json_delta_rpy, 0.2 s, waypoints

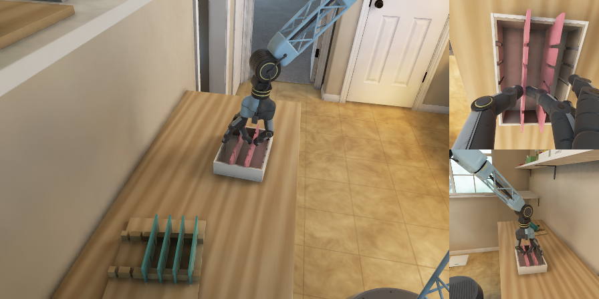R 602 -438 76, 6 -2 -100, 97 -23 6, 0, tips 0 -13 175, 30 95 176, 0 10 177, -30 95 176. Base. Camera 689 547 757, 1 -80 -60, -100 -3 2

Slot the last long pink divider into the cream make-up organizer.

{"arm": {"position": {"x": -0.1, "y": 0.4, "z": 0.6}, "grip": 0.01, "thumb": {"thumb_x": 0.0, "thumb_y": -0.9, "thumb_z": -0.1}, "middle": {"middle_x": 0.0, "middle_y": 0.3, "middle_z": -0.2}, "ring": {"ring_x": 0.0, "ring_y": 0.4, "ring_z": -0.3}}, "base": {"forward": 0.8, "left": 0.0, "turn_left": 0.0}}
